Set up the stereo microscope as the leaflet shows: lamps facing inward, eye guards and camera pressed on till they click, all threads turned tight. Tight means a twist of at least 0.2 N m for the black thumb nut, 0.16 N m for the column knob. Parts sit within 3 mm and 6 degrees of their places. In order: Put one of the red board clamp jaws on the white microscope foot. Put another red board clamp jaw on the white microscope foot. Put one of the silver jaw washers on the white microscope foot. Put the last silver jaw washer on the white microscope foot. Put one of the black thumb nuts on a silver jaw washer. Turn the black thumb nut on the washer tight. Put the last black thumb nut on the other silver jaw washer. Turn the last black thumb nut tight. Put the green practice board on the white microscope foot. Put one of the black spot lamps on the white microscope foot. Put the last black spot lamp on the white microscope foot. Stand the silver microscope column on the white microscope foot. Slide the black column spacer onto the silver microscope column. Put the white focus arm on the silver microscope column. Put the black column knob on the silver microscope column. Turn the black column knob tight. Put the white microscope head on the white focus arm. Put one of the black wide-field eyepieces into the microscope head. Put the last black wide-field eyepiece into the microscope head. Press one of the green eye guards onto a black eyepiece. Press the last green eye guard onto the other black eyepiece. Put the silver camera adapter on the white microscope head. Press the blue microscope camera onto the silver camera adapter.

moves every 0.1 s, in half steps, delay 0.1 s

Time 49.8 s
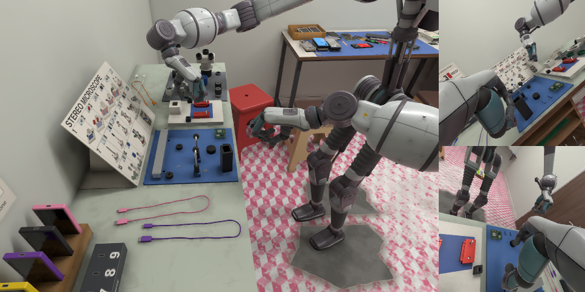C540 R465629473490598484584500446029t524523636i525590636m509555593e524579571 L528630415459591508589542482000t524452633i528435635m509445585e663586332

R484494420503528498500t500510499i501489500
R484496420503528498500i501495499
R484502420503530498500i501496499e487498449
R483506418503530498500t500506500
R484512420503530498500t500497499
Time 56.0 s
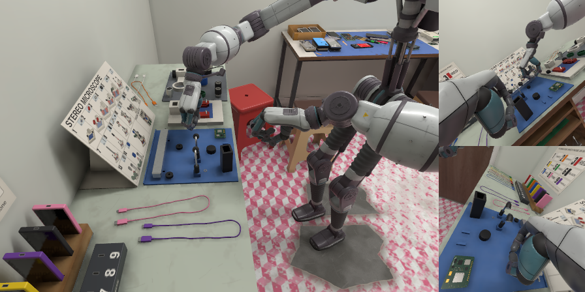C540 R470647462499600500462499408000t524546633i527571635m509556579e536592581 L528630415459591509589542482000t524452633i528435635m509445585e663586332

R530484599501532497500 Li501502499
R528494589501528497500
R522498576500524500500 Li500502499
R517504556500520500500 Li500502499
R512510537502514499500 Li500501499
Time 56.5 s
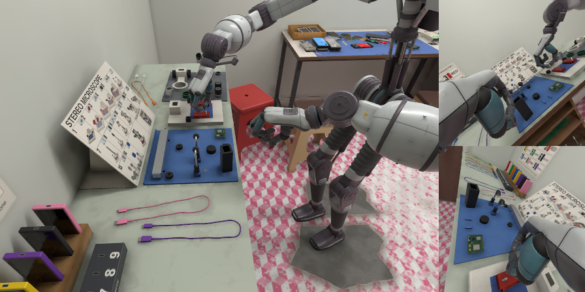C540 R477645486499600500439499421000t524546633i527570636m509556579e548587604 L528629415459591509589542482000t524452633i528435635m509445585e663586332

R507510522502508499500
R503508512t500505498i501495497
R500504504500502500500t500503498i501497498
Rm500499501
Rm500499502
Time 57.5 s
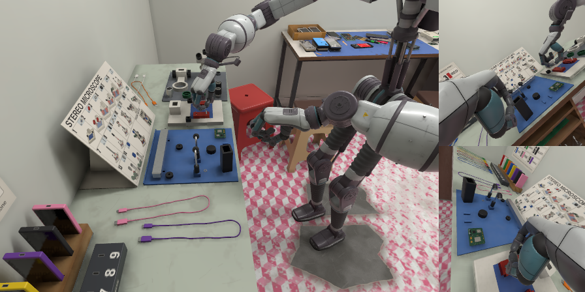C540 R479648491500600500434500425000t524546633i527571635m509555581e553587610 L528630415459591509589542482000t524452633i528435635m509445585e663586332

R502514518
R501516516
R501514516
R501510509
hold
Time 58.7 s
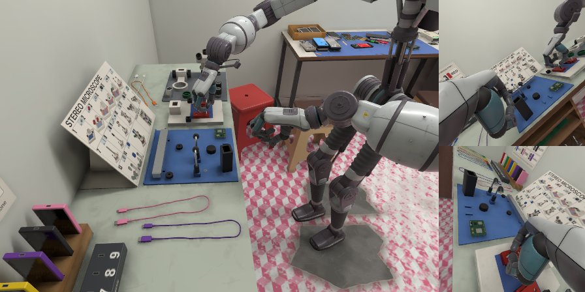C540 R479652495500600500434500425000t524546633i527571635m509555581e555586612 L528630415459591508589542482000t524452633i528435635m509445585e663586332

R500504500
R500504500
R500506500
R500506500
Li500502499
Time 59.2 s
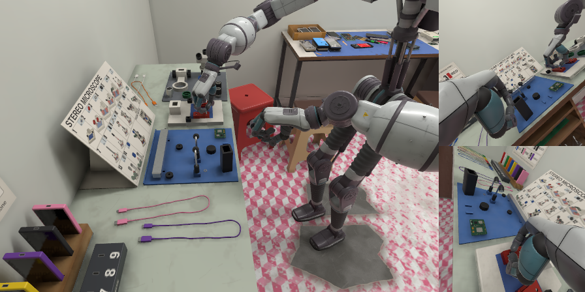C540 R479653495500600500434500425000t524546633i527571635m509555581e555587612 L528630415459591509589542482000t524452633i528435635m509445585e663586332

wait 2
R500508500
R500514500
R500518500
R500514500
R500510500
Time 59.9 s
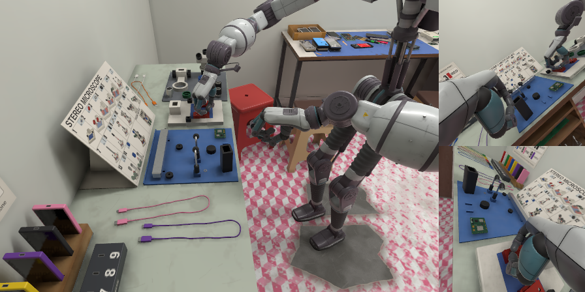C540 R479656495500600500434500425000t524545633i528570635m509555581e556588612 L528630415459591508589542482000t524452633i528435635m509445585e663586332

Li500501499
hold
hold
Rt500501500i500498499
R500498500t501500500i500499500
Rt500499500i500501500
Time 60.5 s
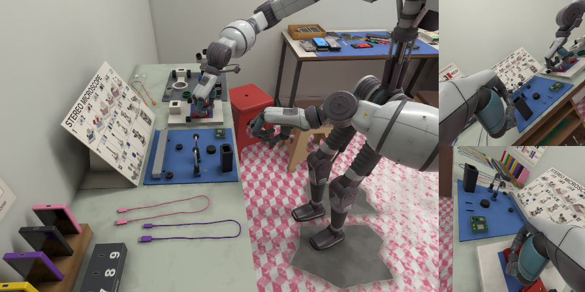C540 R479657495500600500434500425000t524545633i527570635m509555581e556588611 L528630415459591508589542482000t524452633i528435635m509445585e663586332

hold
Rt500498500i500502500
Ri500502500
Rt500495500i499506500m500499504
Rm500500507
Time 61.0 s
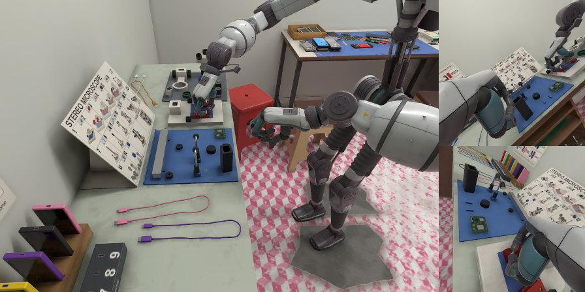C540 R479657495500600500434500425001t524542633i527574635m509555582e556588611 L528630415459591508589542482000t524452633i528435635m509445585e663586332

Rm500499509
Rm500500507
R500498500m500500505
R500486500
R500472500
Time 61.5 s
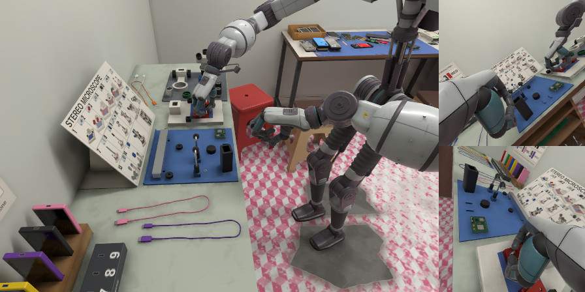C540 R479656495500600500434500425006t524539633i526577635m509554592e556588611 L528630415459591509589542482000t524452633i528435635m509445585e663586332

R500466500
R500470500
R500480500
hold
hold
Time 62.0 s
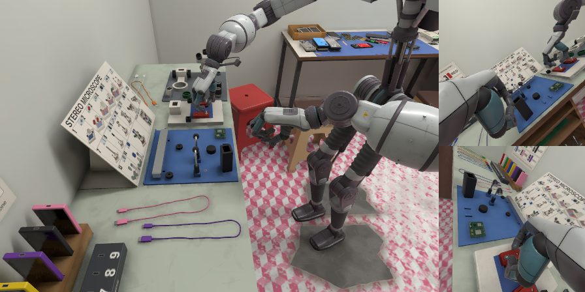C540 R479649495499600500434500425006t524539633i526577635m509554592e555585613 L528630415459591509589542482000t524452633i528435635m509445585e663586332

hold
Le494492494
Re497494502 Le487478487
Le482466483
Le481462481
Le481464481
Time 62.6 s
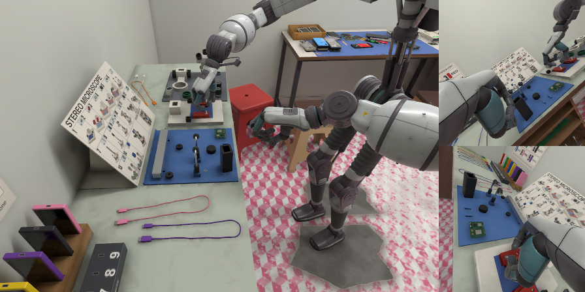C540 R479649495499600500434500425006t524539633i526577635m509554592e554585613 L528629415458591508589542482000t524452633i528435635m509445585e661582330

Le479466482
Le480464484
Le480464487
Le480464487
Le478466488
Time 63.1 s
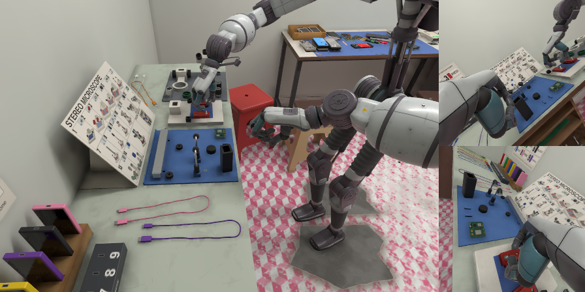C540 R479649495499600500434500425006t524539633i526577635m509554592e554585613 L528629415458590508589543483000t524452633i528435635m509445585e656573326

Le478468488
Li500502500e479468490
Le480466491
Le480466491
Le479468492
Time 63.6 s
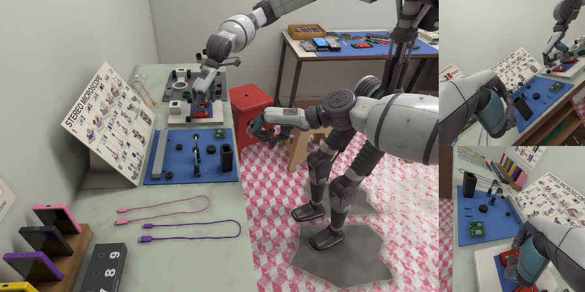C540 R479649495499600500434500425006t524539633i526577635m509554592e554585613 L528629415458590508589543483000t524452633i528435636m509445585e649562322

Le479470492
Le477466493
Le477466493
Le476468496
Le476468496
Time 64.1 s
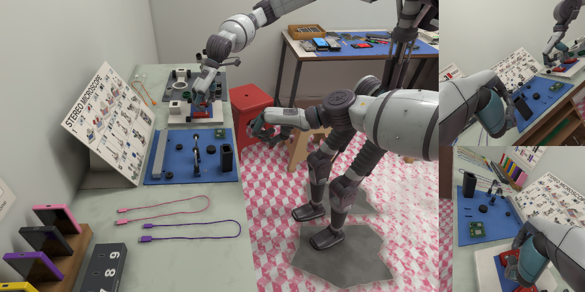C540 R479650495500600500434500425006t524539633i526577635m509554592e554585613 L528630415458590508589543483000t524452633i528435636m509445585e645556321

Le476466496
L500500500e475466497
Le473464498
Le473464498
Le472464501
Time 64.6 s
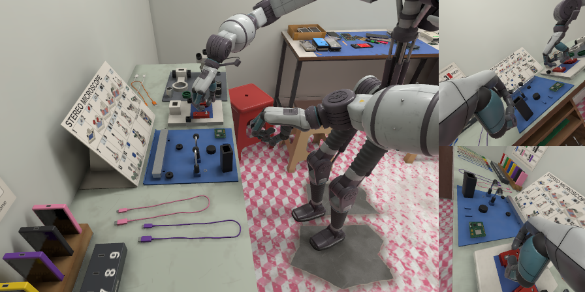C540 R479649495499600500434500425006t524539633i526577635m509554592e554585613 L528629415458590509589543483000t524452633i528435636m509445585e639547320

Le471464502
Le471462502
Le469464503
Le476472503
hold
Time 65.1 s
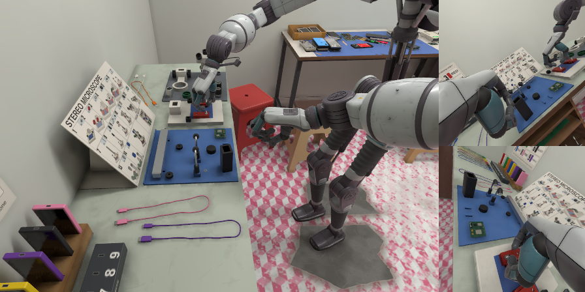C540 R479650495500600500434500425006t524539633i526577635m509554592e554585613 L528630415458590509589543482000t524452633i528435636m509445585e631538321

Li500501499
hold
hold
hold
R493484519 L498480501499490498500t500500499i500500499e498498501
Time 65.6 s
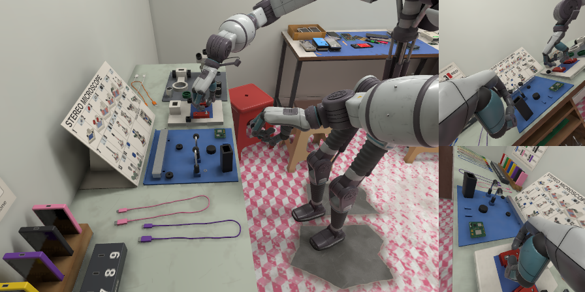C540 R479649495499600500434500425006t524539633i526577635m509554592e554585613 L528630415459591508589542483000t524452633i528435635m509445585e630536321

R483468540 L496460500500480496500t500504500i499495500m500500503e496498500
R472456563 L489440502498472494500t500508501i499490500
R467464578 L484436505499468491500t500509501i498488501
R457462589 L473428506499464491500i499492500m500500503e435462518
R458468591 L464434504500462488500t500503500m500500505e422460526
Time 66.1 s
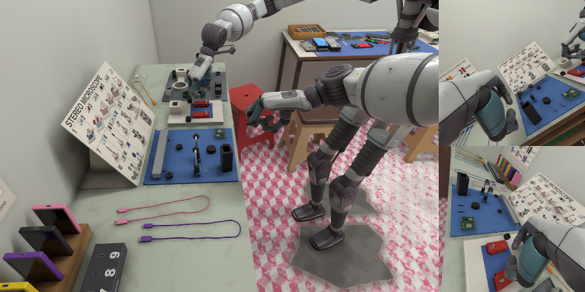C540 R472640512499600500434500425006t524539633i526577635m509554592e557573622 L525615415463593499593537506006t524461633i526423636m509445589e623531323

R458472591 L454440503500462488500e414462533
R457472592 L444446502499462491500t500499500e410466538
R458474591 L436460503499462491500i500501500e406474546
R458476591 L428478503501462490500e406484550
R457476592 L426498502502462492500e409498554
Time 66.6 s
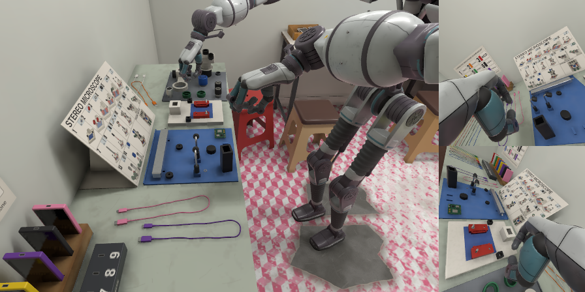C540 R462633534499600500434499425006t524539633i526577635m509554592e560564629 L512604415473596490589529534006t524461633i526423635m509445593e605525330

R458480593 L430520502504462491500e412514556
R458482593 L437540502505462492500e420528556
R458480591 L446550501503462493500e428536555
R463486580 L455562500503462493500e439544553
R470494569502498499500 L462568500506462494500e445546552
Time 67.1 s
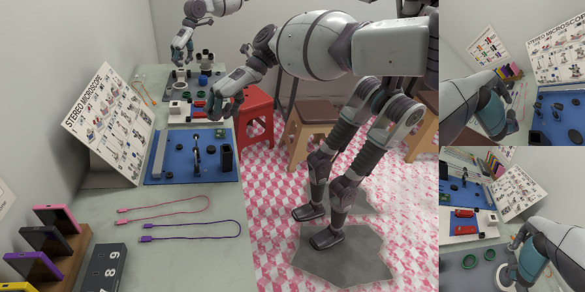C540 R451628558499600500434499425006t524539633i526577635m509554592e563556634 L496612415485598487574520564006t524460633i526423635m509445593e584529344

R476502551 L469570501507462496500e450536551
R483508537 L476572499506464494500e456540547
R490506521 L480570499505464497500e464548544
R496506512 L485574498507464496500e472556542
R498502504 L487574499507464496500e478558540
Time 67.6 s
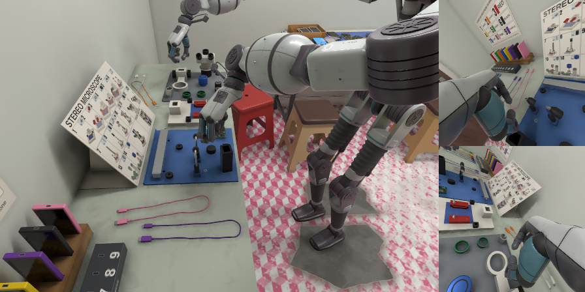C540 R446629569500600500435500424006t524539633i526577635m509554592e563556634 L489633415495599490546511588006t524460633i526423635m509445593e571544358

L487572499508464497500e482558538
L493576500508464497500e485560536
L494576499508464497500e489558535
L494564499507468500500e493550530
L496552498506472501500e497540525
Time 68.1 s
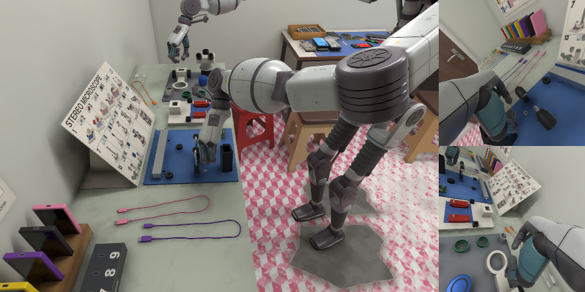C540 R446629569500600500435500424006t524539633i526577635m509554592e563557634 L487651415500600497518503598006t524460633i526423635m509445593e568556366

L502544499504480500500e499534517
L500530500503486501500e500522512
R500500500 L500518500503492501500
L500510500501496502500
L500504500500498500500
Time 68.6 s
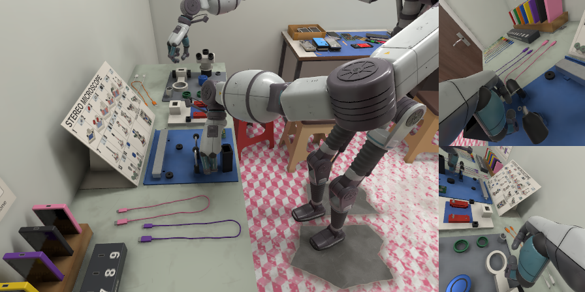C540 R446629569500600500435500424006t524539633i526577635m509554592e563556634 L487659415500600500503500600006t524460633i526423635m509445593e567564371

hold
hold
hold
L490510499
L480520499
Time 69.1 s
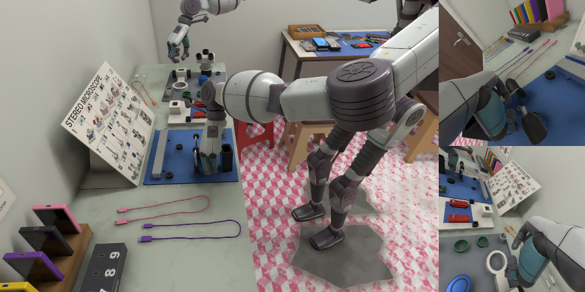C540 R446629569500600500435500424006t524539633i526577635m509554592e563556634 L487660415500600500503500600006t524460633i526423635m509445593e567565371

L483526499
L491526501
L497516502
hold
L500502500i500499501
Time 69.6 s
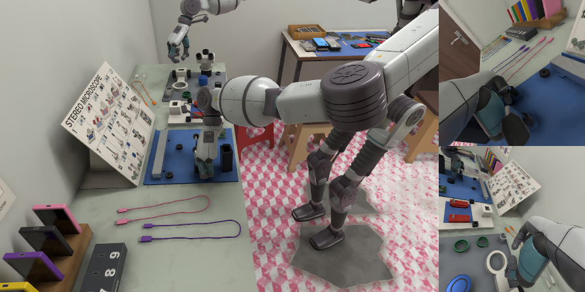C540 R446629569500600500435500424006t524539633i526577635m509554592e563556634 L484665415500600500503500600006t524460633i526423635m509445593e566568375

hold
Lt500499500i500501501
Lt500496500i500504501
Lt500495500
Li500505500
Lt501497500i501505500
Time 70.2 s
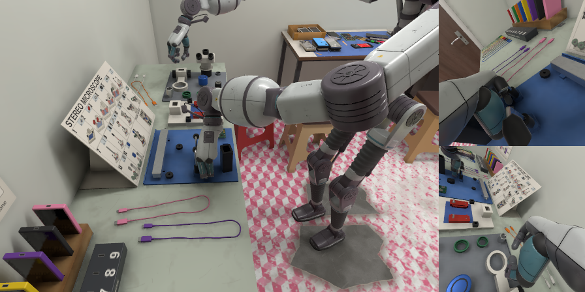C540 R446629569500600500435500424006t524539633i526577635m509554592e563556634 L484665414500600500503500600000t524456633i527426635m509445593e566568375

Lt500497500i500505500
Lt500497500i500504501
Lt500501499i500501500
Lt501498498i501502498m500500499
Lt501496497i501505497m500501496
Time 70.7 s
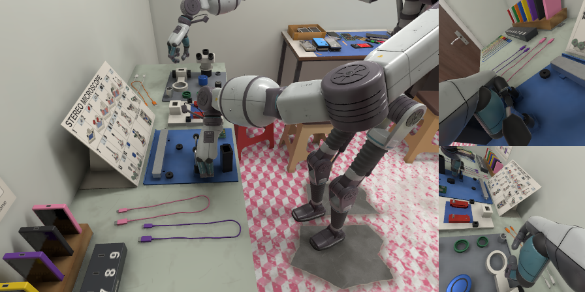C540 R446629569500600500435500424006t524539633i526577635m509554592e563557634 L484665415500600500503500600000t524455633i527430635m509445593e566568375

Lt501494497i501506497
Lm500500496
Lm500500496
Lm500500496
Lm500500496
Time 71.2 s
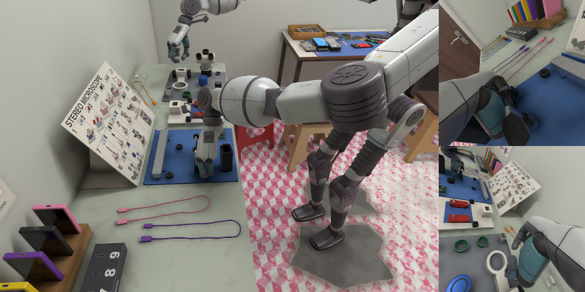C540 R446629569500600500435500424006t524539633i526577635m509554592e563556634 L484665415500600500503500600000t524455633i527429635m509446586e566568375

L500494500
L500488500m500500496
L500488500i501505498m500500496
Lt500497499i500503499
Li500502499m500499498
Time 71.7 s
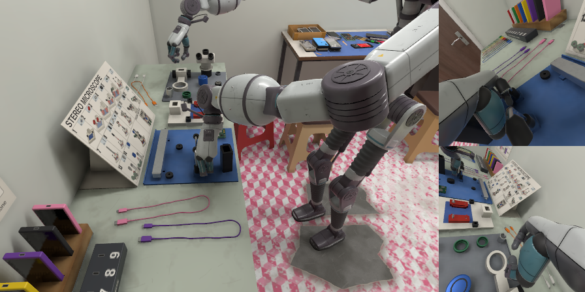C540 R446629569500600500435500424006t524539633i526577635m509554592e563556634 L484663415500600500503500600000t524455633i527430635m509446580e566567374

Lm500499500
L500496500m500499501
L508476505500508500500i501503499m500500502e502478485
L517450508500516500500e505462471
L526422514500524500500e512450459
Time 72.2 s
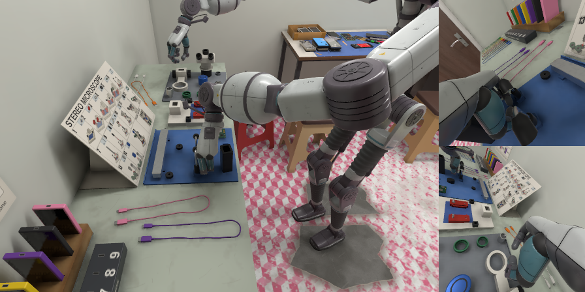C540 R446629569500600500435500424006t524539633i526577635m509554592e563556634 L486658416500600500509500600000t524455633i527430635m509445581e567563371

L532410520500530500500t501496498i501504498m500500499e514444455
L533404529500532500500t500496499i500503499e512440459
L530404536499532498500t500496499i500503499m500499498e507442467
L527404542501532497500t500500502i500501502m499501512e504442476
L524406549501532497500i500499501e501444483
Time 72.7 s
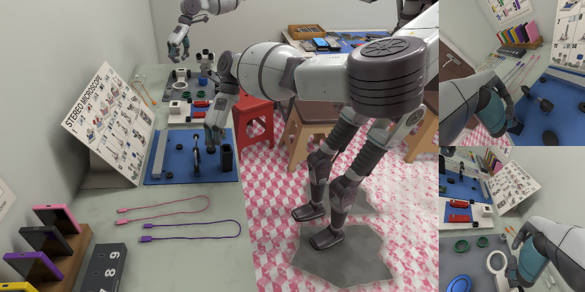C540 R446629569500600500435500424006t524539633i526577635m509554592e563556634 L493636422499600499534501594000t524450632i528433634m509445580e569551362

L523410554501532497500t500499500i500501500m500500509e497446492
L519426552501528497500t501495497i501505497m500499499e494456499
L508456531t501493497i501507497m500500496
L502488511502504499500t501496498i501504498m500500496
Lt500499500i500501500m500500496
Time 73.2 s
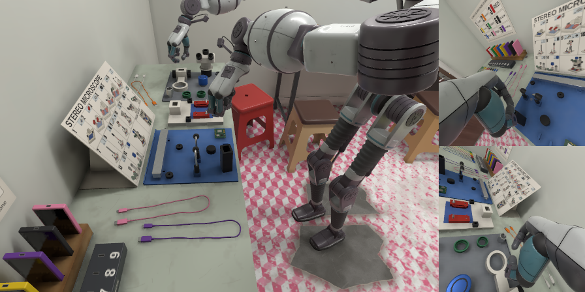C540 R446629569500600500435500424006t524539633i526577635m509554592e563556634 L498618433500600499553501585000t524450633i528434635m508446588e569538360

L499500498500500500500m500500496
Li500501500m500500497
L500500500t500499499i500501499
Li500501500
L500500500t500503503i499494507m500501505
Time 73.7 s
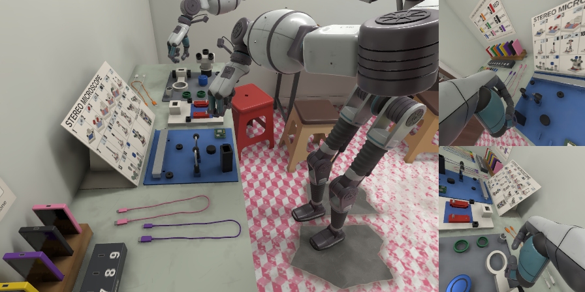C540 R446629569500600500435500424006t524539633i526577635m509554592e563556634 L498618433500600500553501585000t524451633i528434635m508445584e569539360

Lt499517515i497474518m499498528
Lt499545521i499455519m498476556
Lt498550515i505449509m500434561
Lt498538505i506464500m501435539
Lt500520499i507483498m502456512
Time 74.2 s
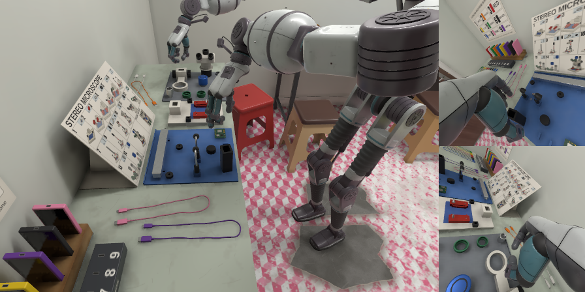C540 R446629569500600500435500424006t524539633i526577635m509554592e563556634 L498618433500600500553500585084t522497654i529381656m507404651e569539360

Lt500510498i504494499m501480500
Lt500506498m501489499
Lm501493500
hold
hold
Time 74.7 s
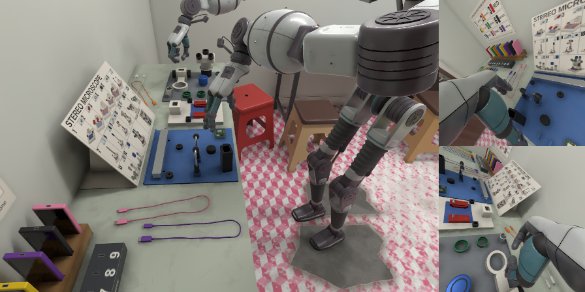C540 R446629569500600500435500424006t524539633i526577635m509554592e563556634 L498618433500600500553500585119t522513652i534371654m509370655e569539360

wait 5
L498492497500504500500t499492502i500503501m500502500
L494486494500510500500t499489502i500506501m500506500
L487488487500514500500t500486501i500509500m500509500
L482496479500516500500t500488500i500509499m500510500
L478502474500516500500t500490499m500511500
